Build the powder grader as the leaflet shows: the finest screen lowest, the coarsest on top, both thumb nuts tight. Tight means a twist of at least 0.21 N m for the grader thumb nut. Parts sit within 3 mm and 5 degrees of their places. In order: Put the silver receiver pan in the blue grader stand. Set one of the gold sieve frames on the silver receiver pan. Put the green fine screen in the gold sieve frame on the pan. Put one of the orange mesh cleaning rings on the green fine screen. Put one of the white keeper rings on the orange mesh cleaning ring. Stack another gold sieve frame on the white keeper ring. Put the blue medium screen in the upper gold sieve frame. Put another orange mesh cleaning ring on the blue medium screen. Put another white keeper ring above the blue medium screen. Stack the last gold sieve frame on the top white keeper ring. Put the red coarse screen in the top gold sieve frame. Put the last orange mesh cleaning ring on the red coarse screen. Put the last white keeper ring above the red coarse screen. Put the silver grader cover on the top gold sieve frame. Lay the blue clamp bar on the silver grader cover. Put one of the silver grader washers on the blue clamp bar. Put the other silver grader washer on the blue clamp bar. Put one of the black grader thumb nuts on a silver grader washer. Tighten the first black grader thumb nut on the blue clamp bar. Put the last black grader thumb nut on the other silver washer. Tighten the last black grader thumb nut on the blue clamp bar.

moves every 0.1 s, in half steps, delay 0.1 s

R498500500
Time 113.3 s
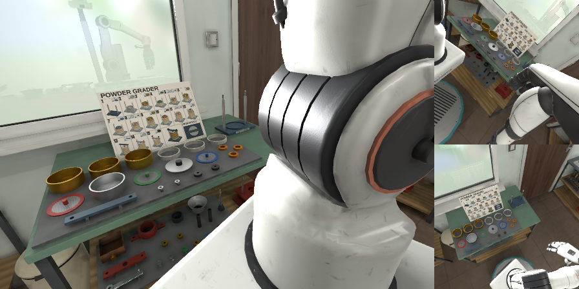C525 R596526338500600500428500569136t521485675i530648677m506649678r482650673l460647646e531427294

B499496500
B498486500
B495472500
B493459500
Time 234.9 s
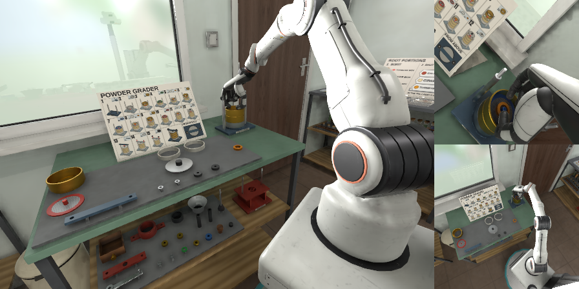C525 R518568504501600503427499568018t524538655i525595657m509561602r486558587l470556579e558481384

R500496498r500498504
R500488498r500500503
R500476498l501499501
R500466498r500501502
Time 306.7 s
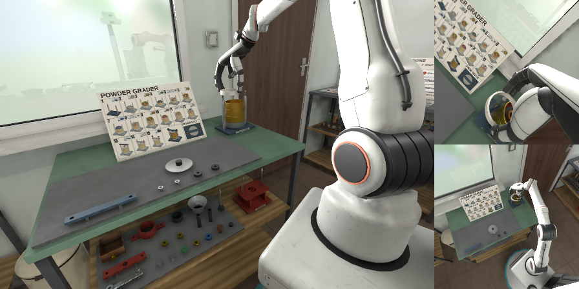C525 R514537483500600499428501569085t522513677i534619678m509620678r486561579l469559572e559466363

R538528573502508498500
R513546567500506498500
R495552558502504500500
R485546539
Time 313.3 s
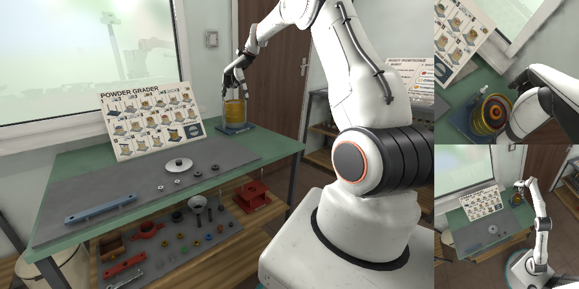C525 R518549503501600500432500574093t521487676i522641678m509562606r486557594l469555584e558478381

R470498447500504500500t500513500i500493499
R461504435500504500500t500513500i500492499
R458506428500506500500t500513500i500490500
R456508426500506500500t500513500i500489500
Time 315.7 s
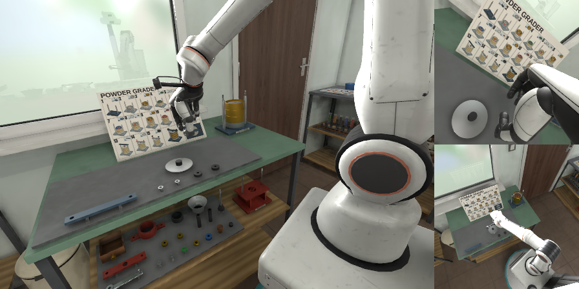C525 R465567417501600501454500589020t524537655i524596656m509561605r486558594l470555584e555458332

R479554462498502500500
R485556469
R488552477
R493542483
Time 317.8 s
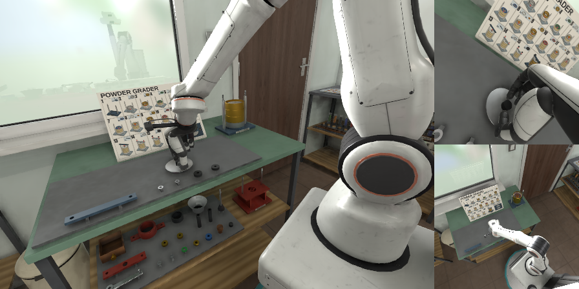C525 R459591407500600500455500589016t524540655i524594657m509561605r486558594l470555584e544461338

Rt500502500i501495500
Ri500495500
Rt500503500i500498500
Rt500503500i500501500
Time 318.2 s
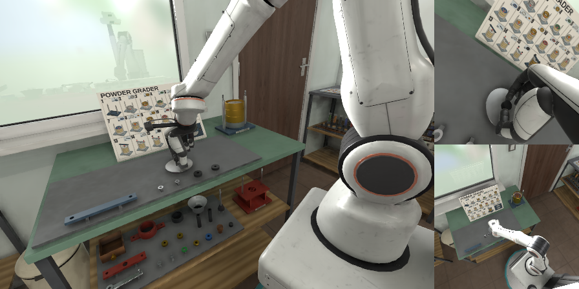C525 R459591407500600500455500589010t524543655i525588657m509561605r486558594l470555584e544461338

Rt500504500
Rt500499500i500499500
Rt500502498i500495498m500500499r500500498l500500499
Rt501506496i501491496m500500495r500500496l500500496
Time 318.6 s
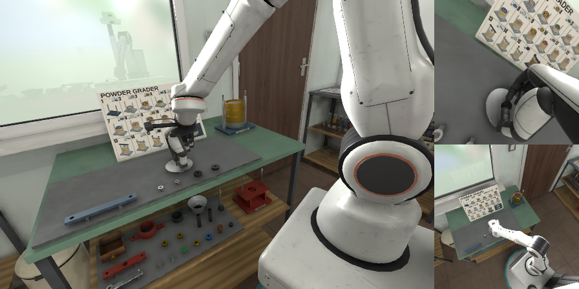C525 R459591407500600500455500589008t524545655i525588657m509562605r486558594l470555584e544461338

Rr500500496l501501496
Rt500507498i501493497m500500495r500500496l501501496
R502494500m500500496r500500496l501501496
R502482500i501492497m500500496r500500496
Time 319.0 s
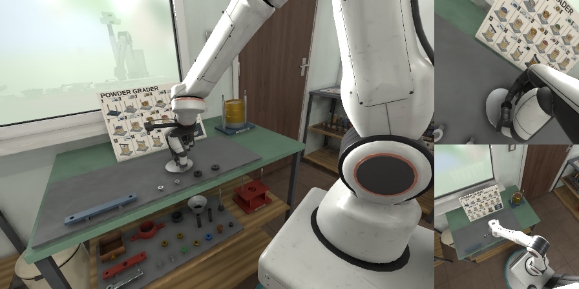C525 R459591407500600500455500589005t524547654i525586656m509562599r486558589l470556579e544461338

R500466502t501508497m500500496r500501496l500501497
R500460502i501491497m500500496r499501496l500501497
R502464500t501510496i502490496m500500496r499501496l500501497
R502476500t501511496i502489495m500501496r499501496l500501497
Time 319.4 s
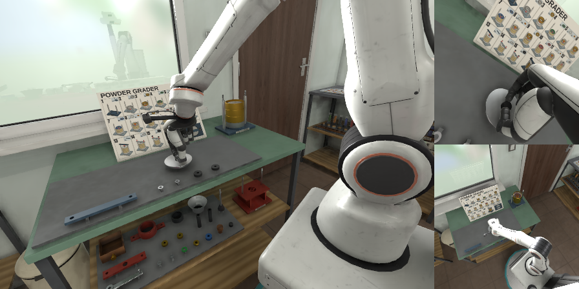C525 R459585407500600500455500589005t524547654i525585657m509562594r486558583l470558575e546460336

Rm500501497l500501498
Rm500502498r500502498l500501499
Rm500501498
hold
hold
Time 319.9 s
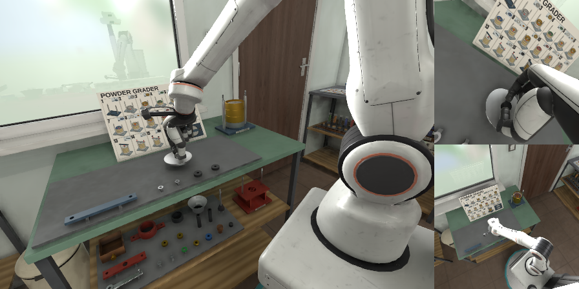C525 R459583407500600500455500589006t524547655i525585657m509564589r486560580l469559573e548459335

R502498500
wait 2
R507482507
R511462513
R520438524
R529424535500498500500
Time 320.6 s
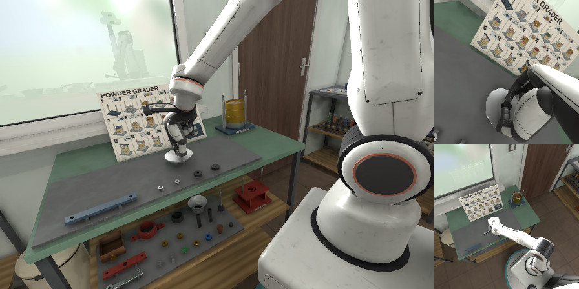C525 R460580409500600500455500589006t524547655i525585657m509564589r486560580l469559573e550459334

R538420547
R547424558500496500500
R555438569500494500500
R560452575500494500500
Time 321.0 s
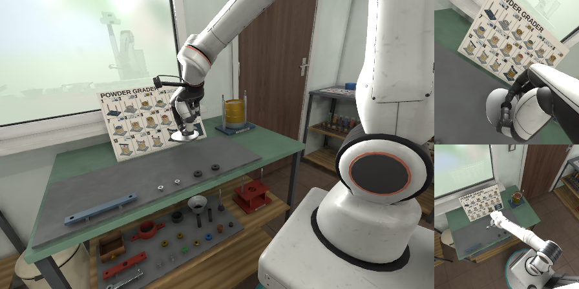C525 R468564418500600500453500588006t524547655i525585657m509564589r486560580l469559573e558457330

R564468577500494498500
R568478580502492498500
R568486582502492498500
R569490584502492498500
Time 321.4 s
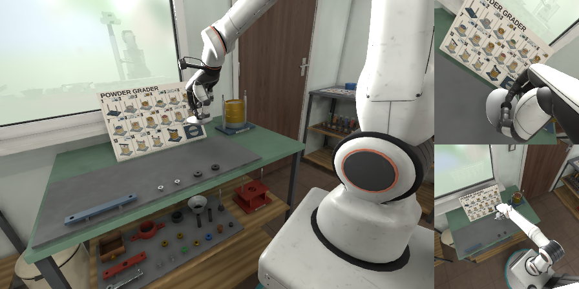C525 R481556435500600499448501586006t524547655i525585657m509564589r486560580l469559573e560457332

R567490584500492498500
R568490582500492498500
R568490580502492500500
R568490580502492500500
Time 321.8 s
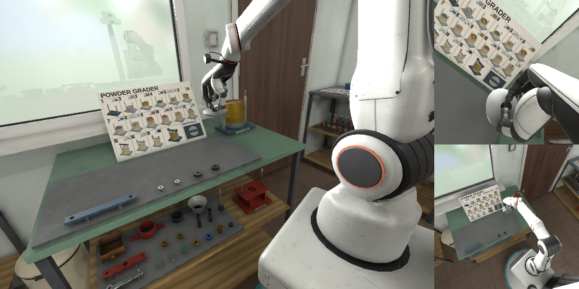C525 R496554453501600498443502582006t524547655i525585657m509564589r486560580l469559573e558459341

R568490582502492498500
R568490582502492498500
R568490580502494500500
R564490581502494500500
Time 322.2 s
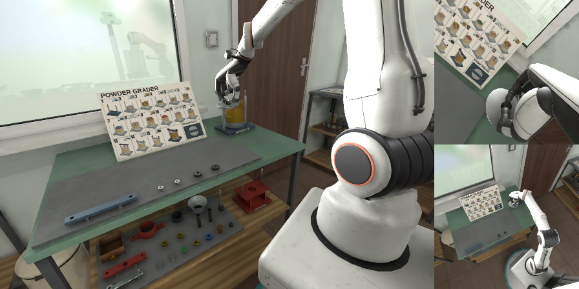C525 R510552471502600499437502578006t524547655i525585657m509564589r486560580l469559573e559462353

R553494587502494498500
R537498587502494498500
R515504586502496500500
R494506578502498500500
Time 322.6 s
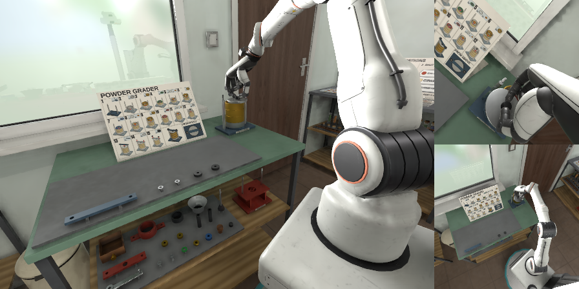C525 R522551490502600499433502575006t524547655i525585657m509564589r486560580l469559573e560470370

R481508557
R481504533
R489498513
hold
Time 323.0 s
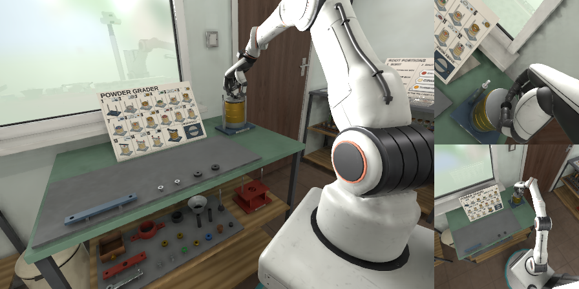C525 R519553504502600498432503574006t524547655i525585657m509564589r486560580l469559573e558480382

R498496498502500500500
hold
hold
hold
hold
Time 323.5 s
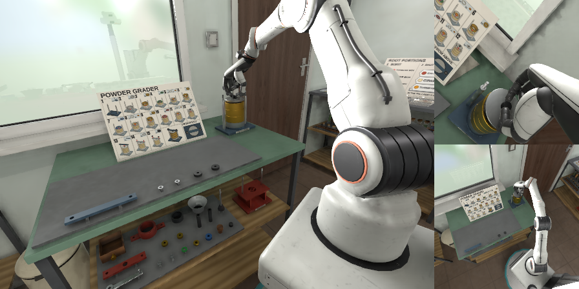C525 R519553505502600499433502574006t524547655i525585657m509564589r486560580l469559573e558480383

R500494496
R498494494
hold
hold
hold
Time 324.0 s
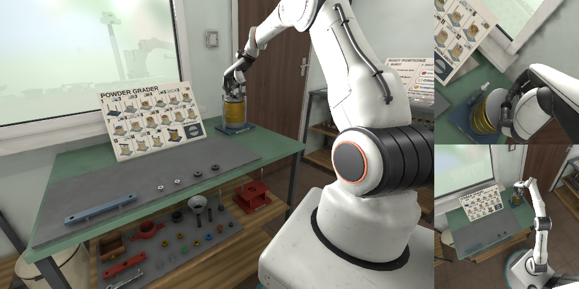C525 R519553504502600500433502574006t524547655i525585657m509564589r486560580l469559573e558479382

R500498498
R500502498
R500506498
R500506496
R500506496
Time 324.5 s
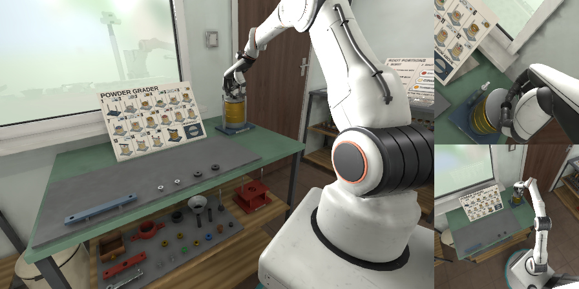C525 R519554504502600499433502574006t524547655i525585657m509564589r486560580l469559573e558480382

R500504496
R502506498
R502506498
R500504496
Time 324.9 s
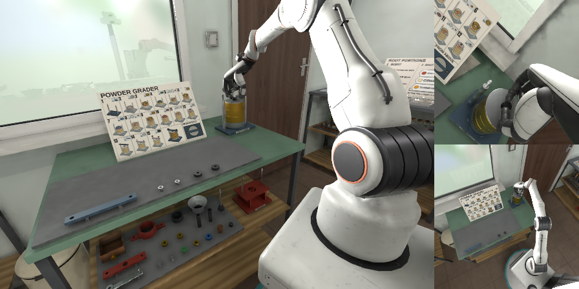C525 R519556504502600500433502574006t524547655i525585657m509564589r486560580l469559573e558480382

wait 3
R500500498t500505498i501494498
Rt500501500i500499500
Rt500499500i500501500
Rt500498500i500502500
Rt500498500i500502500
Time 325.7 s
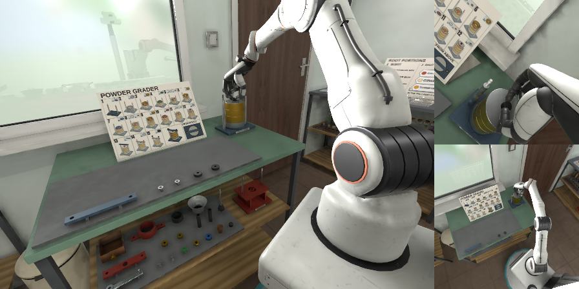C525 R519557504502600500433502574008t524545655i525586657m509564589r486560580l469559573e558480382

Rt500497500i499503500
Rt500493500i499507500m500499506r500500504l501498503
Rm500499508r500498505l501496505
Rt500497500m500501510r500496506l501498507
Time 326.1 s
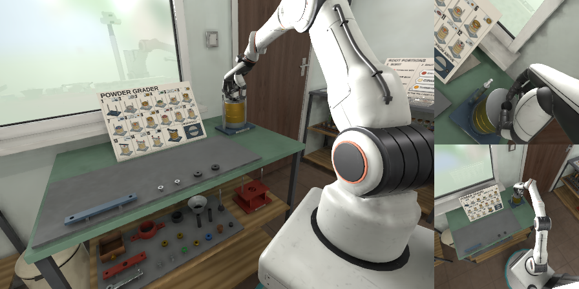C525 R519557504502600499433502574016t524540655i524592657m509563592r486560582l469558574e558480383

Rm500500509r500498507l500499505
Rt500501500i500500499m500499507r500500506
Rm500499505r500501505l500500502
Rr500500503l501500502
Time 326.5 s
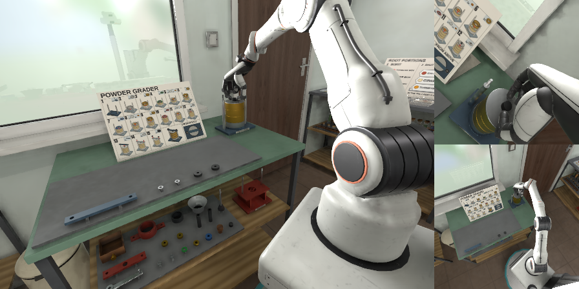C525 R519557504502600499433502574018t524538655i524594656m509562603r486557590l469556581e558480382

Rr500500503l501500502
R502488496l501500502
R502472494l500500502
R512462477t500498500i500502500
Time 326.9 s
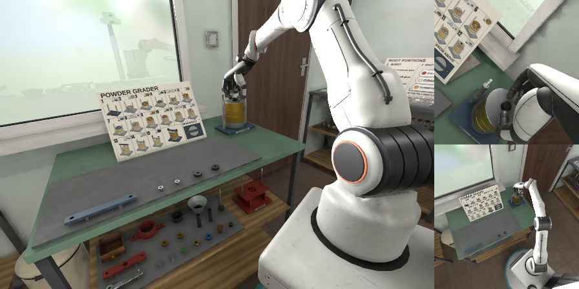C525 R519556504502600500433502574018t524539655i524594656m509562605r486557594l470556583e558480382

R530466448
R528478424
R502488408
R468500405498502500500
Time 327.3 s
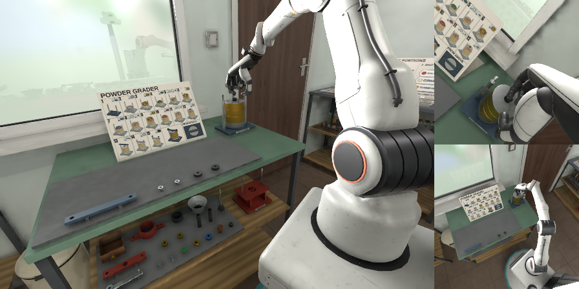C525 R523550492502600501433501574021t524537655i524596656m509562605r486557594l469556584e560471372

R445508407498504500500
R435512412
R431512412498502500500
R431512412498504500500
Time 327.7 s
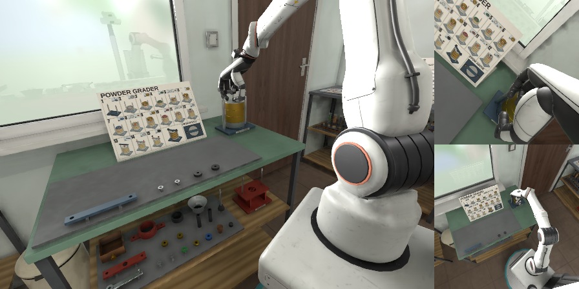C525 R511552472502600500435501576021t524537655i524596656m509562605r486557594l469556584e559463356

R433510414
R433510414500502500500
R433512414500502500500
R433512414498502502500
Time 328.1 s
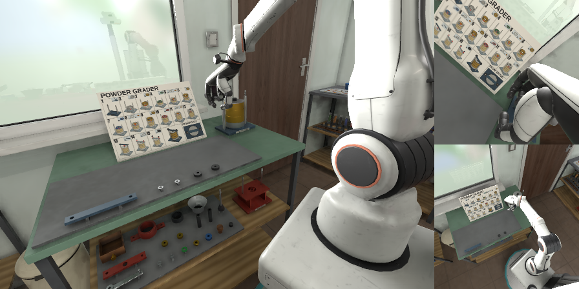C525 R496555454502600501437501578021t524537655i524596656m509562605r486557594l469556584e558459343

R433512416498504502500
R433512414
R433512414498502500500
R433512414498504502500
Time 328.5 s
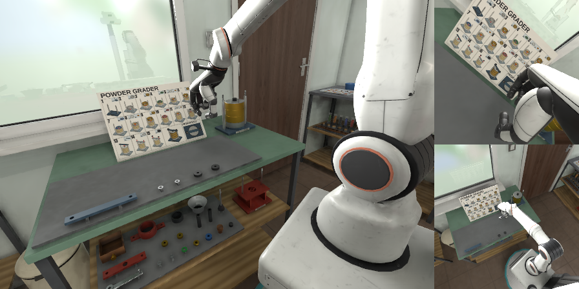C525 R482558435502600500439501579021t524537655i524596656m509562605r486557594l469556584e559457334

R433512414
R435512414498502502500
R433512414498504502500
R433512416
